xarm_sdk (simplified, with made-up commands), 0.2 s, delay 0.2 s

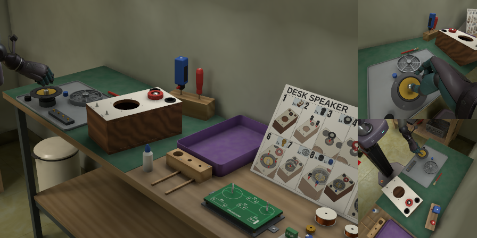R 429 214 116, 45 32 -83, 66 -75 7, 17, tips 15 24 124, 15 69 126, 6 43 74, -10 40 66, -22 39 60. Base. Camera -424 -1495 821, 62 66 -43, 73 -68 1
arm.set_servo_cartesian([428.6, 214.3, 116.4, 175.4, -33.5, 43.9])
arm.set_gripper_position(148)
arm.move_thumb(15.0, 24.4, 124.4)
arm.move_index(15.3, 69.1, 125.6)
arm.move_middle(6.0, 43.2, 74.3)
arm.move_ring(-9.9, 40.4, 65.8)
arm.move_little(-21.5, 39.3, 59.7)
base.move(0.0, 0.0, 0.0)

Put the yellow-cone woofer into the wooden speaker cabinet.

arm.set_servo_cartesian([424.3, 224.1, 115.5, 179.6, -32.6, 42.2])
arm.set_gripper_position(144)
arm.move_thumb(15.2, 24.7, 124.7)
arm.move_index(15.7, 68.8, 126.0)
arm.move_middle(6.0, 43.3, 73.7)
arm.move_little(-21.3, 39.3, 59.8)
base.move(-0.1, -0.1, 0.0)
